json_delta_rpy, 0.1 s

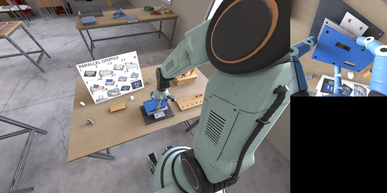R 350 -18 91, 0 1 -100, 1 100 1, 95, tips 0 -60 146, 48 24 146, -47 24 146. Base. Camera 41 186 658, 55 -19 -81, -32 -95 0

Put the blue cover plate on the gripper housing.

{"arm": {"position": {"x": -1.5, "y": -1.2, "z": -4.7}, "grip": 0.57}}
